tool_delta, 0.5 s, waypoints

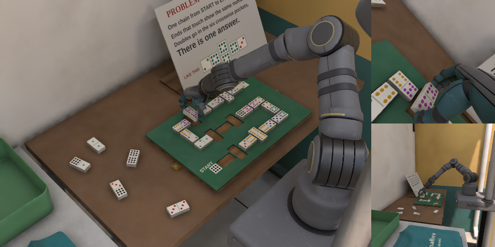R 19 962 1022, 0 100 0, -70 0 71, 49, tips 13 7 105, 18 69 105, 3 69 105. Base. Camera 1017, 0 70 71, 100 0 0

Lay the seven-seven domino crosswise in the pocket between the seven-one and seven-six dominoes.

R495503517500500501485t500515499i500492499m500493499 B500500500
